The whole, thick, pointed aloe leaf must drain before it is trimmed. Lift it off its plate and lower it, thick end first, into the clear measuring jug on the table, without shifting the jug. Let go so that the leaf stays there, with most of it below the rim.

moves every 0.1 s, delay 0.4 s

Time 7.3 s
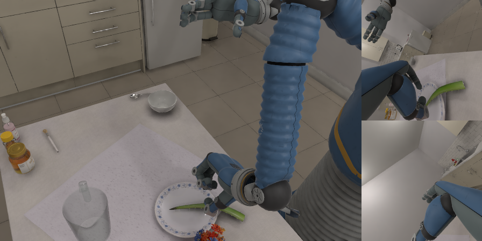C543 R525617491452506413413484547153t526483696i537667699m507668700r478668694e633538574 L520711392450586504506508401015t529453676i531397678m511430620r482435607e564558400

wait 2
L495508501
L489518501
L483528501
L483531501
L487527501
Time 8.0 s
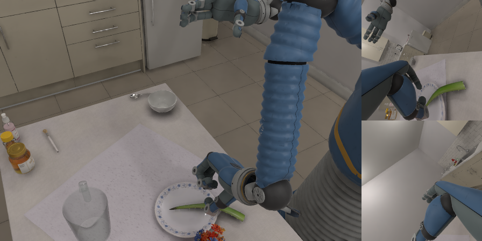C543 R525617491452506413413484547153t526483696i537667699m507668700r478668694e633538574 L521711392450586504506508401015t529453676i531397678m511430620r482435607e564558400

L493521500
L498516501
L500513501
L502508501
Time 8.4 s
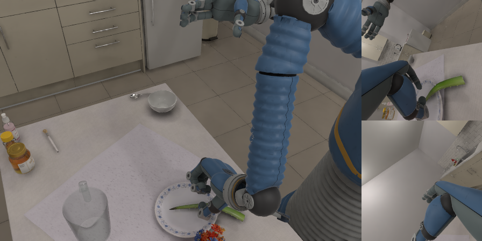C543 R525617491452506413413484547153t526483696i537667699m507668700r478668694e633538574 L515720392450587505506508401015t529453676i531397678m511430620r482435607e560568398

L501503500
hold
hold
Lt501497500i501505500
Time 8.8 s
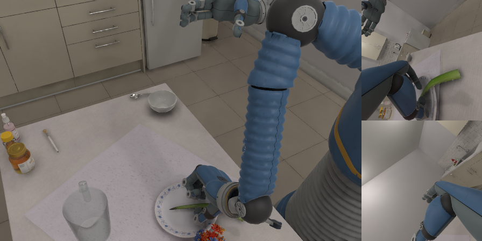C543 R525617491452506413413484547153t526483696i537667699m507668700r478668694e633538574 L513727392450586505506509401015t529453676i531397678m511430620r482435607e558573397

hold
Li501505500
Lt500497500i500505500
Li500505500
Lt500497500i500505500
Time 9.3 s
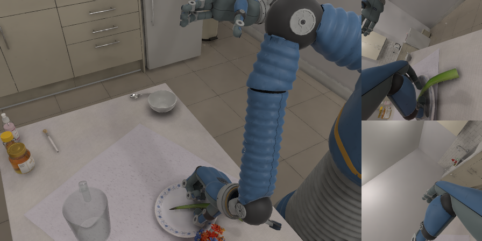C543 R525617491452506413413484547153t526483696i537667699m507668700r478668694e633538574 L513727392450586504506508401011t529451676i532400679m511430620r482435607e558573397

Lt501497500i501505500
Lt501496500i501505500
Li501505500
Lt500496500i500505500
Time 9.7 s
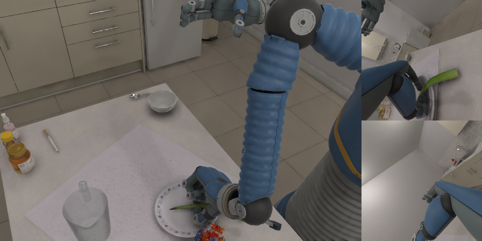C543 R525617491452506413413484547153t526483696i537667699m507668700r478668694e633538574 L513727392450586504506508401005t529448676i532405679m511430620r482435607e558573397

Lt500496500i500506500
Lt500495500
Lt501497499i501504498m500500499r500500499
Lt501493497i502507496m500501495r500500496
Lt501491496i502510495r500500495
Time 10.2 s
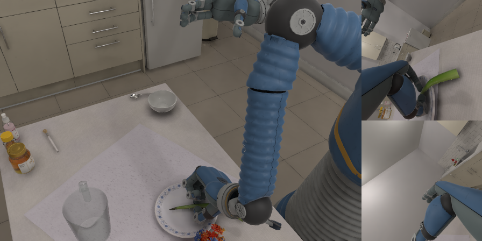C543 R525617491452506413413484547153t526483696i537667699m507668700r478668694e633538574 L513727392450586505506509401000t529445677i533410680m511430620r482435607e558573397

Lm500501495r500500495
Li501509496m500500495r500500495
Lm500500495r500500495
L501496500m500500495r500499495
L501488500m500500495r500499496
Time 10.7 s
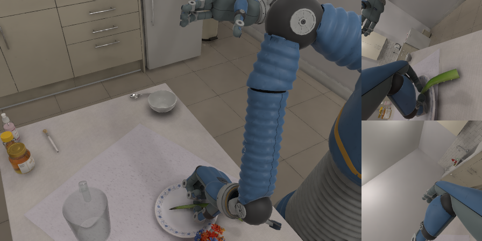C543 R525617491452506413413484547153t526483696i537667699m507668700r478668694e633538574 L513727392450586505506509401000t529444676i533411679m511430615r482435602e558573397

L501477500m500500495r500499496
L501465500500500502500t501493498i501508497m500500495r500499496
L498454500499499504500t501495499i501506498m500499496r500499496
L492444499499498507500t501495498i501507497m500499497r500498497
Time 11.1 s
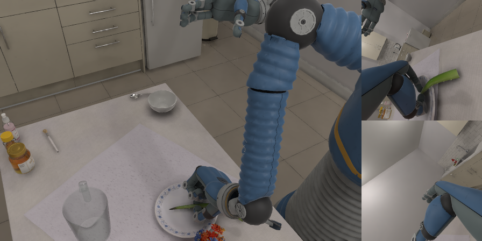C543 R525617491452506413413484547153t526483696i537667699m507668700r478668694e633538574 L513726392450586505506509401000t529444676i533411679m511430609r482435596e558572397

L485438497498497510500t501494498m500498497
L479436495498496512500t501493497i502508495r499498499e521461510
L475437494498496514500t501492497i502509495e521465510
L472438493498495515500
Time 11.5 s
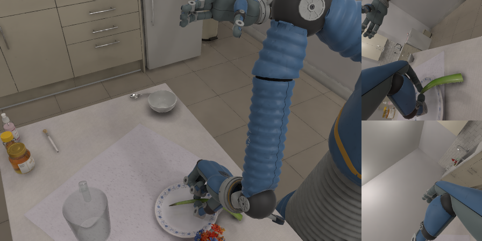C543 R525617491452506412413484547153t526483696i537667699m507668700r478668694e633538574 L513715392447585504506508401000t529444676i533410680m511430603r482433591e563561399

L471438493498495515500
L471437494498496515500
L471437494498496515500
L470437493498496515500
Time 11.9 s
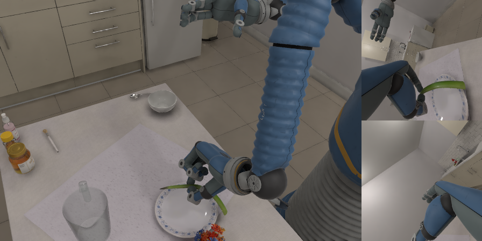C543 R525617491452505412413484547153t526483696i537667699m507668700r478668694e633538574 L505694390436577499510507401000t529444676i533411680m511428601r481431590e571547402

L468440493498495515500
L465443492498495516500
L458452490498496516500i501508496
L449464488498496515500i501509496
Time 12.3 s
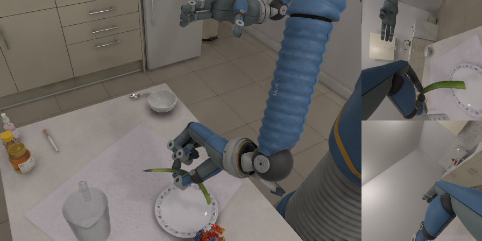C543 R525617491452505412413484547153t526483696i537667699m507668700r478668694e633538574 L494673388424565494514507401000t529444676i533411680m511428601r481431590e579536403

L441477486499496514500
L436489485499496513500
L435495484499496512500
L435498484498497512500
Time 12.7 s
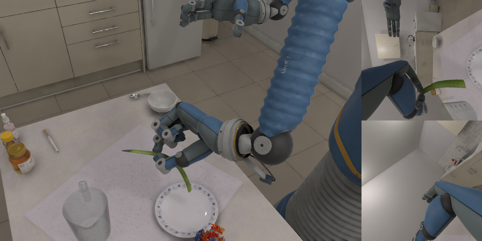C543 R525617491452505413413484547153t526483696i537667699m507668700r478668694e633538574 L480654385415551489518508402000t529444676i533411680m511428601r481431590e582532404

L436497484498497512500
L438498485498497512500
L446498487499497510500
L458498490499497508500
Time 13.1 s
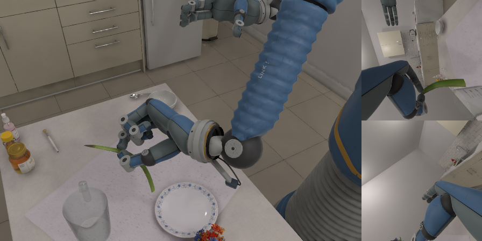C543 R525617491452506413413484547153t526483696i537667699m507668700r478668694e633538574 L458649379409539485521510403000t529444676i533411680m511428601r481431590e574541400

L473498493499498506500
L488498497
hold
hold
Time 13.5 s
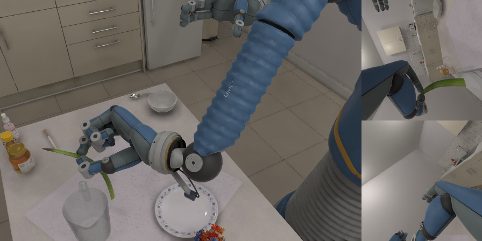C543 R525617491452506413413484547153t526483696i537667699m507668700r478668694e633537574 L436649374406528481522511403000t529444676i533411680m511428601r481431590e566552395

Lt501494498i501507497
L501499501t501496498i501505497m500500501r500500501
Lm500500502r500501502
Lm500501503
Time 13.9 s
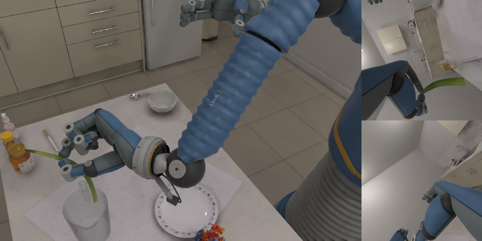C543 R525617491452506413413484547153t526483696i537667699m507668700r478668694e633537574 L431648373405524480523511403000t529444676i533411680m511428601r481431590e565554394

Lt501495499m500501503r501501502
hold
Lr500500502
hold
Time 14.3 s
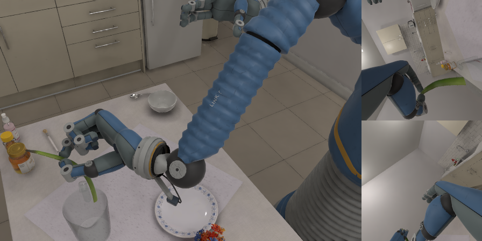C543 R525617491452506413413484547153t526483696i537667699m507668700r478668694e633538574 L431649373405524480523511403000t529445676i533411680m511428602r481432591e565555394

hold
Lm500500501
hold
L502506501500500502500
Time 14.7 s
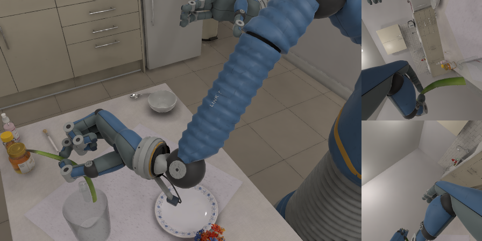C543 R525617491452506413413484547153t526483696i537667699m507668700r478668694e633538574 L431649373405524480523511403000t529445677i533411680m511429604r481432593e565555394

L501519501499500504500
L501535501499500506500
L500546501498500508500t500494498i501506497m500500499r500500499
L501551500499500507500t501493498i502507497m500499498r500500498
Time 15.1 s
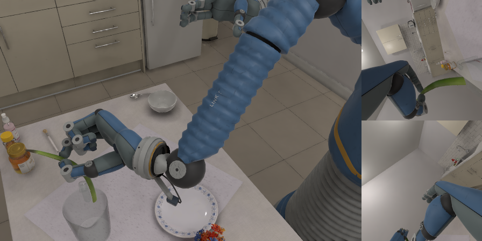C543 R525617491452506413413484547153t526483696i537667699m507668700r478668694e633538574 L431649373405523480523511403000t529445677i533411680m511429605r481432594e565555394

L502552501499500505500t501493497i502508496m500499497r500499497
L502551501t501492497
L503549501t501492497i501509496m500500498
L502543501r500500499
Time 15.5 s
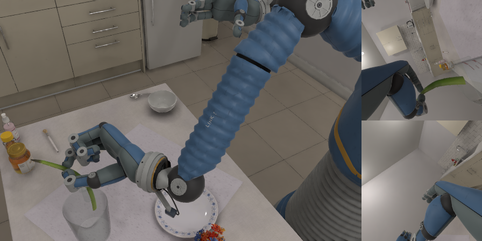C543 R525617491452506413413484547153t526483696i537667699m507668700r478668694e633537574 L430662373404517480522512403000t529444677i533411680m511429604r481432593e559568393

L502534501t501492497
L502525501
L502519501i502509495
L502512501
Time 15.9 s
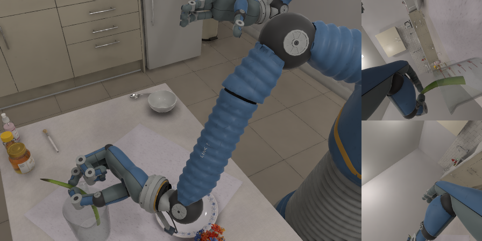C543 R525617491452506413413484547153t526483696i537667699m507668700r478668694e633537574 L430680373403514479522512403000t529444676i533411680m511428602r481431591e555583391

L502505501i501508496
Lt501494498i501507497
Lt501496498i501505497
Lm500500501r500501501
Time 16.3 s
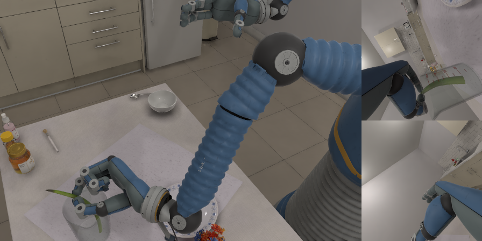C543 R525617491452506413413484547153t526483696i537667699m507668700r478668694e633537574 L430688373403514480522512403000t529444676i533411680m511428601r481431590e554590390

Lm500500502r500501502
Lm500500503r500501503
hold
hold
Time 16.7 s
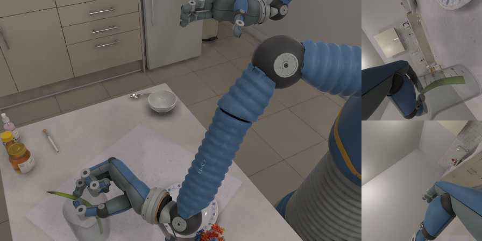C543 R525617491452506413413484547153t526483696i537667699m507668700r478668694e633538574 L430689373403514480522512403000t529445676i533411680m511428602r481431590e553591390

hold
L501498500t500497500i500503499m500501502r500500501
L500498500t499505505i498492504m500501506r501502505
Lt498516509i496478508m500500507r501503510
Lt496521509i495473508m500500507r501503511
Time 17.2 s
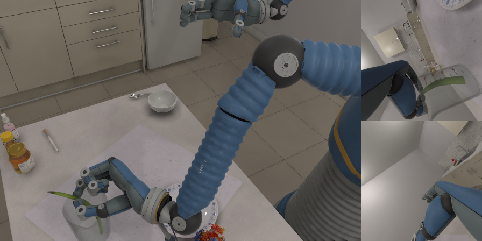C543 R525617491452506413413484547153t526483696i537667699m507668700r478668694e633538574 L430689373403515480522512403000t529445676i533411680m511428604r481432593e553591390

L501497501t498518506r500501509
Lt500509502m500501508
Lt501505501
L503496501
L510489502t500501500
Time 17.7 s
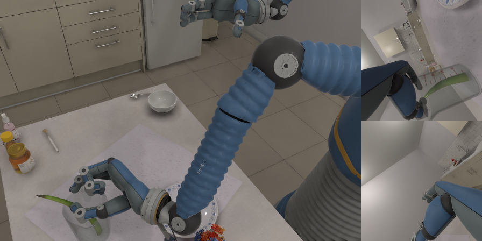C543 R525617491452506413413484547153t526483696i537667699m507668700r478668694e633538574 L430689373403515480522512403028t526462685i529387688m511429612r482436604e553591390

L519481505t501500500
L529472507
L536466509
L543463510
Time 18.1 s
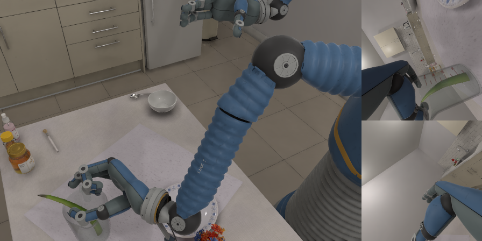C543 R525617491452506413413484547153t526483696i537667699m507668700r478668694e633538574 L430689373403515480522512403037t527469687i528382689m511430619r482435607e554590390

L545462511
L540467509
L530474507
L517484504
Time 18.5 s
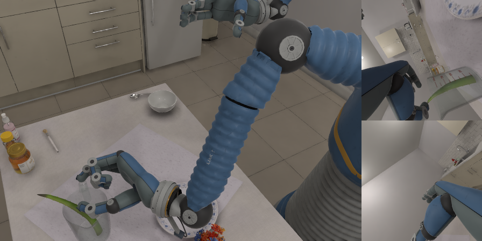C543 R525617491452505412413484547153t526483696i537667699m507668700r478668694e633538574 L440680375403515480522512403036t528468687i528382689m511430619r482435607e556577395

hold
L503496501
hold
hold
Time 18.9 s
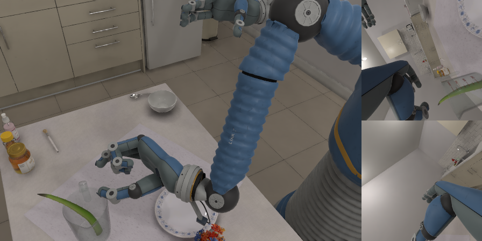C543 R525617491452505412413484547153t526483696i537667699m507668700r478668694e633538574 L453670378403515480522512403036t528468687i528382689m511430619r482435607e560566399

hold
hold
hold
hold
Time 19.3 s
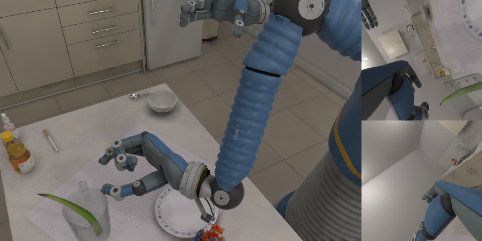C543 R525617491452506413413484547153t526483696i537667699m507668700r478668694e633538574 L453669378403515480522512403036t528468687i528382689m511430619r482435607e561566399

hold
hold
hold
hold
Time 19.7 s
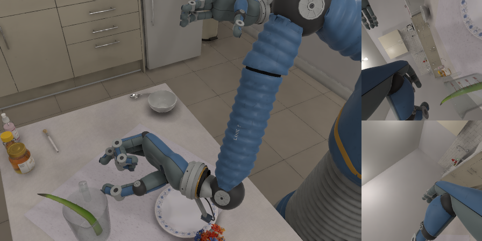C543 R525617491452506413413484547153t526483696i537667699m507668700r478668694e633538574 L453669378403515480522512403036t528468687i528382689m511430619r482435607e561566399

hold
hold
hold
hold
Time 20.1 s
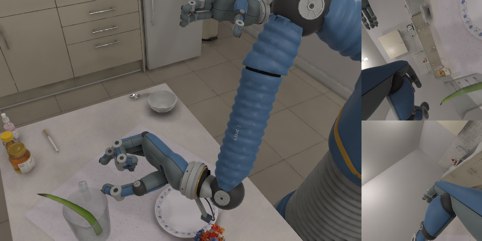C543 R525617491452506413413484547153t526483696i537667699m507668700r478668694e633538574 L453669378403515480522512403036t528468687i528382689m511430619r482435607e561566399

done
